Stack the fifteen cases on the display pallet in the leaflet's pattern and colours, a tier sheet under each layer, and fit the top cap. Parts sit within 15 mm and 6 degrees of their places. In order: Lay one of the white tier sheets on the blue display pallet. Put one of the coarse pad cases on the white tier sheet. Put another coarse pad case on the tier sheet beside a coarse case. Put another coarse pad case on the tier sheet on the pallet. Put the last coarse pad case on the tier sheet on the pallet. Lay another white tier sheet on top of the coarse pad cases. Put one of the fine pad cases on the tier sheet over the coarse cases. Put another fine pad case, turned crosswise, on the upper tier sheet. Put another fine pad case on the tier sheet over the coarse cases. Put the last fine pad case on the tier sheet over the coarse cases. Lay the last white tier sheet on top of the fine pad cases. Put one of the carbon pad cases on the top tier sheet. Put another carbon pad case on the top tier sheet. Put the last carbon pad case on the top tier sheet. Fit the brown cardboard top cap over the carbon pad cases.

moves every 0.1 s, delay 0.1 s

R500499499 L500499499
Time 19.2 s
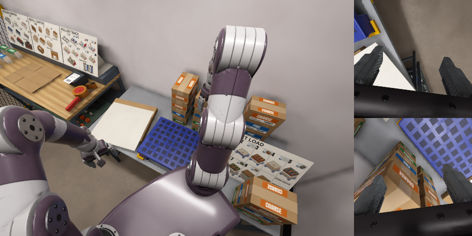C555 R539644370500600499416500446094e529541319 L412673311500600500416500445094e425556279 E467554

B499501497
B497504491
B494508482
B491513472
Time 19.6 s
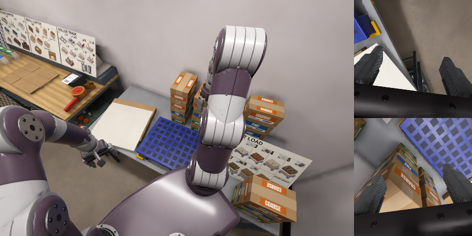C555 R539644370500600499416500446094e529541318 L412673311500600500416500445094e425555278 E467554

B488517462
B486521454
B484524447
B482527440
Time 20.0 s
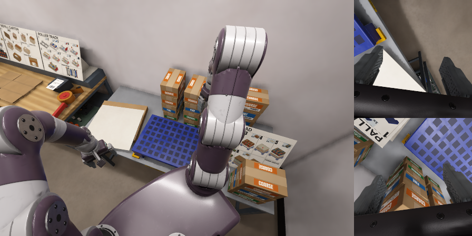C555 R539644370500600499416500446094e529541319 L412673311500600500416500445094e424555279 E467554

B480530433
B479533428
B478535424
B477536421
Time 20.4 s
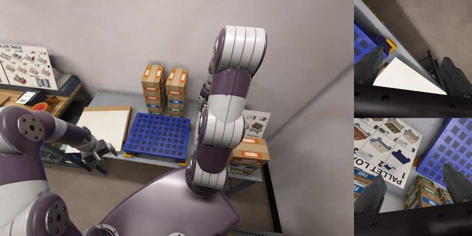C555 R538644370500600499416500446094e529541319 L412673311500600500416500445094e424555279 E467554

B477537419
B477537419
R499499499 L499500499 B477537419
B477536420
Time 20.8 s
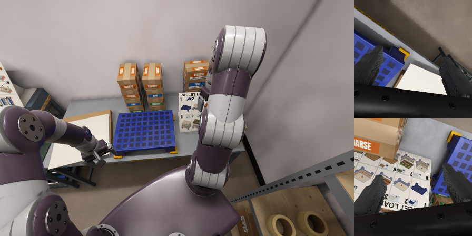C555 R538644370500600499416500446094e529541319 L412673311500600500416500445094e424556279 E467554

B477535423
B478533427
B480531432
B482528438
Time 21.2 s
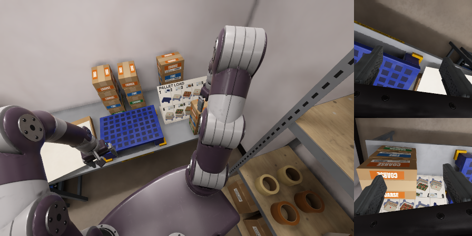C554 R539644370500600499416500446094e529541320 L412673311500600500416500445094e424556280 E467554

B484525445
B486521453
B488518461
B490514469
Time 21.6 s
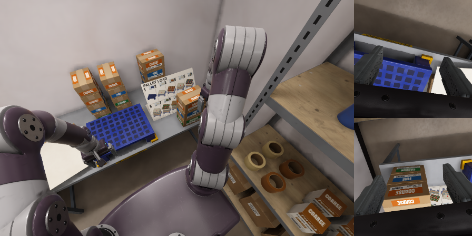C554 R539644370500600499416500446094e530541320 L412673311500600500416500445094e425556280 E467554

B493509478
B496505488
hold
hold
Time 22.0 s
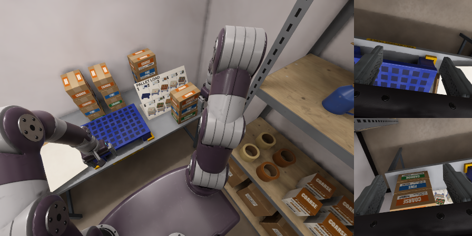C554 R539644370500600499416500446094e529541320 L412673311500600500416500445094e425556280 E467554

hold
hold
hold
E501500
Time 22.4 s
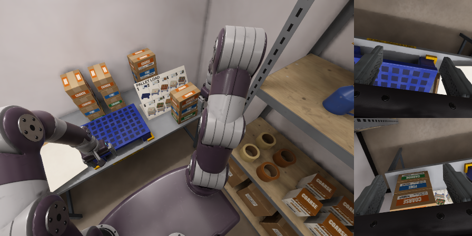C555 R539644370500600499416500446094e529541319 L412673311500600500416500445094e425556279 E467554

E516502
E545505
E578508
E600511
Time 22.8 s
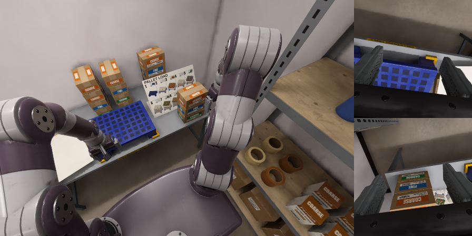C555 R559644363500600499409500459094e542541314 L425673324500600500409500458094e433555290 E476555

E603511
E585509
E553506
hold
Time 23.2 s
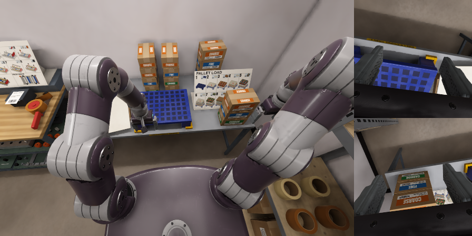C558 R604643332500600499400500496094e570540293 L465672346500600500400500496094e459555312 E498558

hold
hold
hold
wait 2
R498503499500500500460 L493504500502502500460
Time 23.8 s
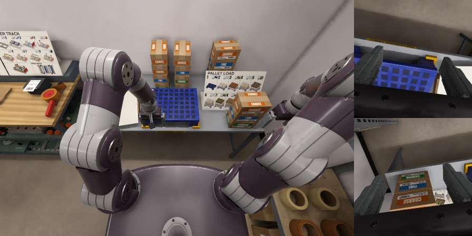C558 R607643328500600499400500499094e572540291 L468672347500600500400500499094e462555313 E500558

R496509499499500501460 L486509501505504499460
R493515500498500501460 L478515503508507499460
R492519501498500502460 L471520504510509501473
R492521500498500502460 L467522504512510502500
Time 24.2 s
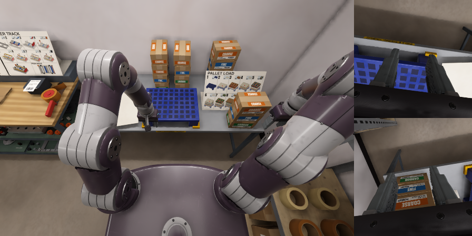C558 R605648329498600497400498499039e574543295 L461678348501600508400500507031e457558316 E500558

R492521500498500502475e504505507 L468521504512510503500e480521494
R493519500498500501500e506509514 L470520504511509503500
R494516499498500501500e506508513 L471517504510508504500
R494514499498500501500e506508511 L472515503510507505500
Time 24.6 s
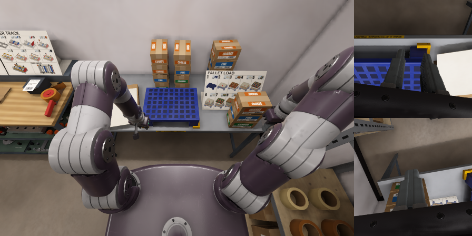C558 R602657329496600493400496499000e577546300 L448687350499597524402494520028e449568310 E500558

R494516500498500502500e505511511 L470518503511507506500e494519477
R493519501498501502500 L465522505513509506500
R492521501498501502500 L459525507515509506500
R492520501498500501500 L461525507516509504500
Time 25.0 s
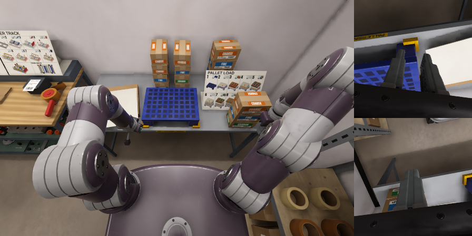C558 R599664330493599490400493500000e579551306 L434695353496591541406482530028e440579307 E500558

R493517500498500501500 L464523506517508505500
R494514499498500501500 L467520504517507506500
R496513499499500501500 L470517503516507508500
R496511500499500501500 L473515504515507509500
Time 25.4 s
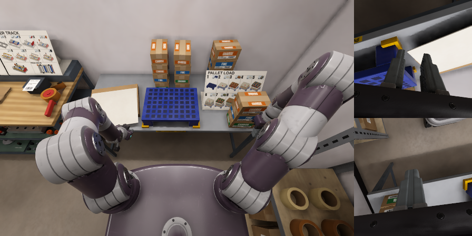C558 R597672330491599486400491501000e582556310 L420706355496579561412467536028e428595306 E500558

R496510500 L476514504515506511500
R497508500499500501500 L477513503514506512500
R497507499e502504504 L478511502513506513500e479532500
R498506499 L480510502513505513500
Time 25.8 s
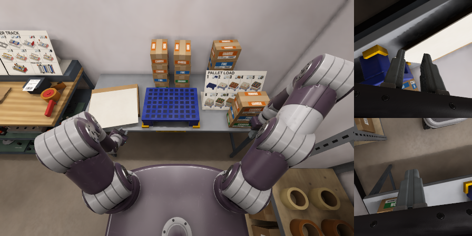C558 R596676330489598484401489501000e583559313 L409712357491563577423447536028e419609304 E500558

R498505500 L481510502512504514500
R498505500499501501500 L482509502512504515500
R498504499 L484507502511504515500
R499503499 L485507502511504515500
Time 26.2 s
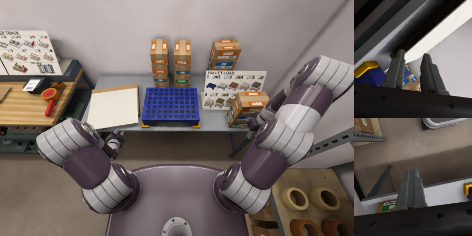C558 R595679331488598484401489502000e583561314 L401717359486547587439426529028e415623301 E500558

R499503499 L486506501511503516500
R499502499 L486506501510503516500
R499502499 L488505501509503516500
R499502499 L489505501509502516500
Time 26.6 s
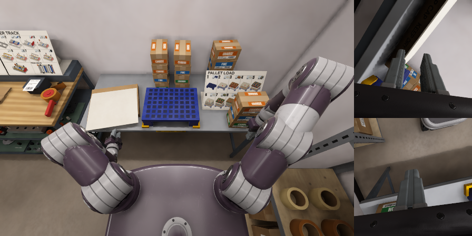C558 R595680330488598484401488502000e584562315 L395720360482529594460411520028e414636296 E500558

R500501499499500500500 L489504500509502516500
R500501499 L490503500509502516500
L492502500508501515500
L495502500507501513500
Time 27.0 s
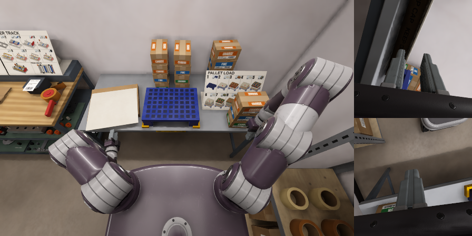C558 R594681330488598483401488502000e584563315 L390721360480512597483402509028e414649293 E500558

L496501500506500511500
R500500500e500500501 L496501499505500509500e500516498
Re500501502 L497500499504500506500e498510500
hold
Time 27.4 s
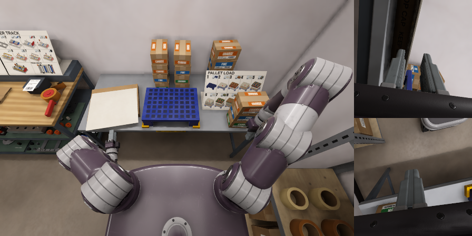C558 R594681331488598483401489502000e584563316 L388722360480501598499400501028e415656291 E500558

hold
hold
hold
R500499498
R500498498 L500499499
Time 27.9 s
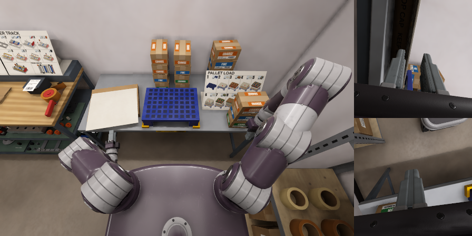C558 R594681331488598483401489502000e584563316 L388722360480500598500400500028e415657291 E500558

hold
hold
hold
L499500507
L497501515
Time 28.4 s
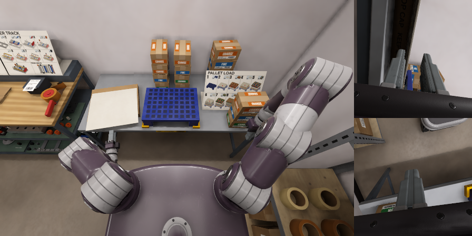C558 R594681330488598483401489502000e584563316 L388722361480500598500400500028e415657292 E500558

L496501520
Re500499500 L496501521e498503514
L496500520
L496500517
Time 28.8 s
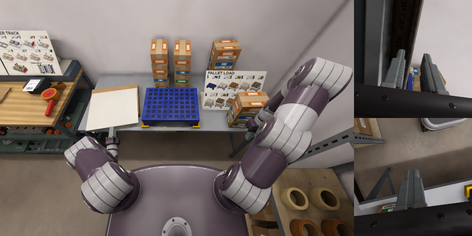C558 R594681330488598483401489502000e584563316 L386723370480499598500400499028e415659297 E500558

L499500509
L500499502
hold
L500499499500500500472
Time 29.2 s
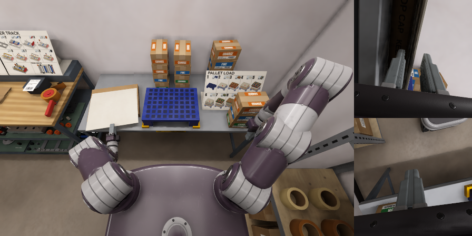C558 R594681330488598483401489502000e584563315 L386723373480500598500400500028e415660298 E500558

hold
hold
hold
L500497499
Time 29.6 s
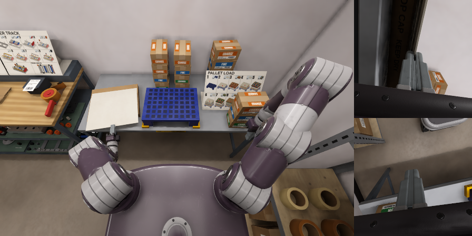C558 R594681330488598483401489502000e584563315 L386723373480500598500400500002e415660298 E500558

L500490498
L500483497
L500479498
L501479498
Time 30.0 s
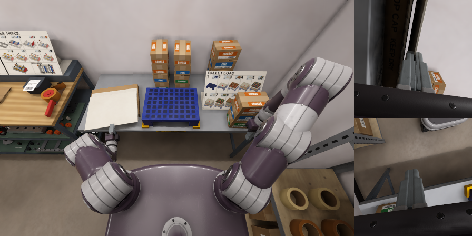C558 R594681330488598483401489502000e584563316 L386718373480500598500400500002e414653299 E500558

L501486498
hold
hold
hold
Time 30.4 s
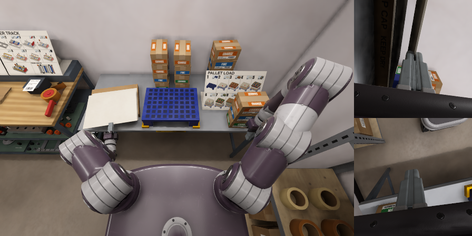C558 R594681330488598483401489502000e584563315 L386714372480500598500400500002e413649300 E500558

L501490499
L504481499
L512473500500501500500
L522471501501502500500
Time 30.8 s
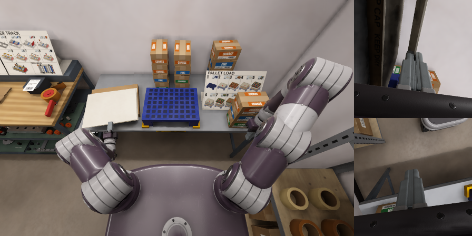C558 R594681330488598483401489502000e584563316 L388708372480501598499400501002e413641302 E500558

L536478501501503500500
L549488501501504500500
L555494502501504501500
L557497501501504501500
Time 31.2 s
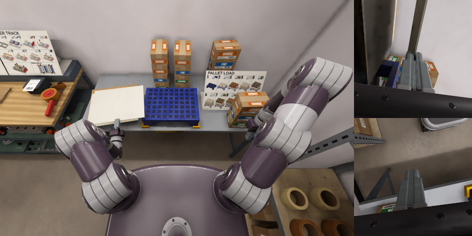C558 R594681330488598483401489502000e584563316 L407702373484501599500400501002e422634307 E500558

L558498501501504500500
L558499500501504500500
L557499500501504500500
L556499501501504500500
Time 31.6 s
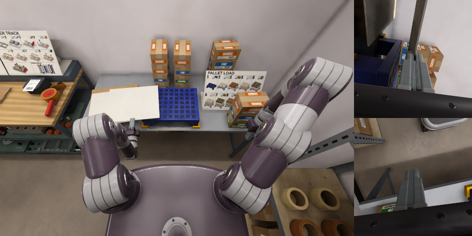C558 R594681330488598483401489502000e583563315 L432702374488500599500400500002e440633312 E500558

L556499501501504500500
L557499500500504500500
L557499501500504500500
R500499498 L556499501501504500500
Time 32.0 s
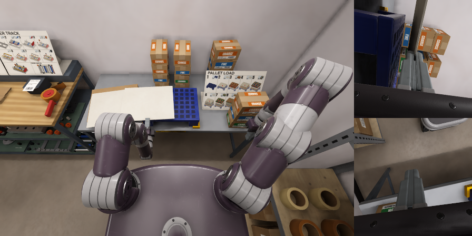C558 R594681330488598483401489502000e583563315 L457702375493500600500400500002e460633313 E500558

L556499501501504500500
R499499499 L555499501500504500500
L548503500500504500500
L539508500500504500500
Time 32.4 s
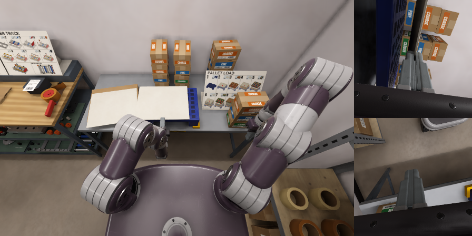C558 R594681330488598483401488502000e583563315 L480702375498500600500400500002e477635309 E500558

L525512500
L512513500
L504508500
L500502499
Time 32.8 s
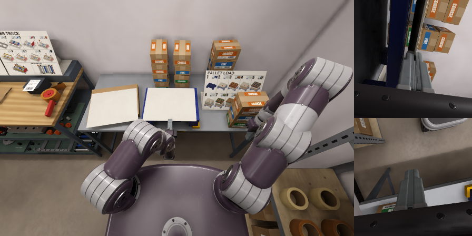C558 R594681330488598483401488502000e583563315 L488707376500500600500400500002e482640307 E500558

hold
L499499499
hold
L500502498501499500500
L500505498
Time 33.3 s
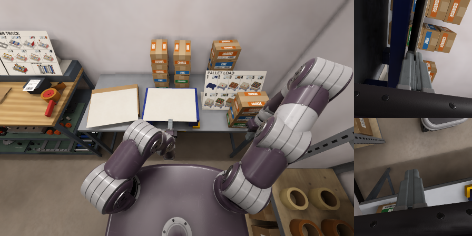C558 R594681330488598483401488502000e583563315 L488708376500500600500400500002e482641307 E500558

L500505497500499500500
L500504498499499500519
L500503498500500500500
hold
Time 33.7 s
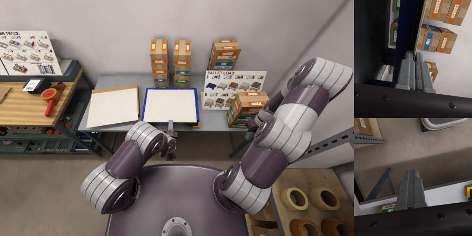C558 R594681330488598483401488502000e583563315 L488710375498500600500400500021e482643306 E500558

L499499499
hold
hold
Le503499504
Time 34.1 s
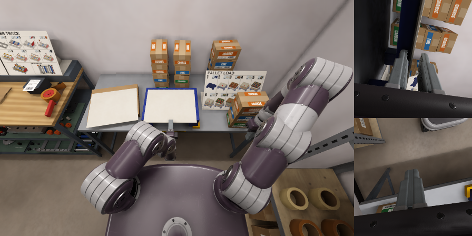C558 R594681330488598483401488502000e583563315 L488710375499500600500400500021e482643306 E500558

Re499501500 Le506499508
L499499495
L499499490
L499499486
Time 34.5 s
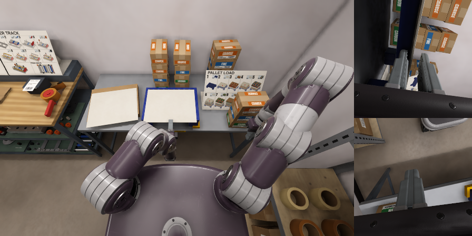C558 R594681330488598483401488502000e583562315 L488710374499500600500400500021e484642307 E500558

L499499484
L500499486
L499499489
L499499494
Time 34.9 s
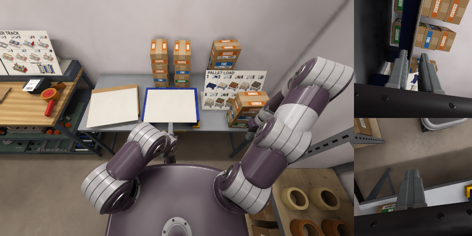C558 R594681330488598483401488502000e583562315 L488710368499500600500400500021e486642305 E500558

hold
hold
L499499499500500500479
hold
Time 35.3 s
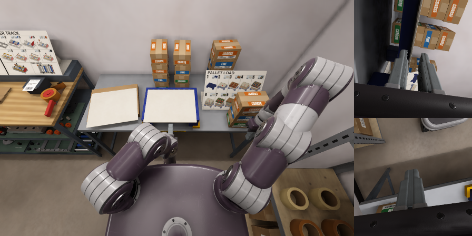C558 R594681330488598483401488502000e583562315 L488710367499500600500400500019e486642305 E500558

hold
hold
hold
L499498503
L499497508
